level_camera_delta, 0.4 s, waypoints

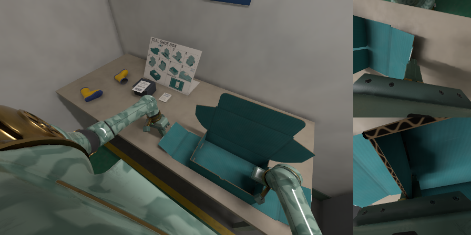R 360 650 186, 16 95 25, -85 0 52, 3. L -67 641 414, 29 94 -19, -80 34 50, 0. Base. Head 35 50. Camera 1456, 0 77 64, 100 0 0

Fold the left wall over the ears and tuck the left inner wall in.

R500502500500500500502 L527460484485500475541 B500500500
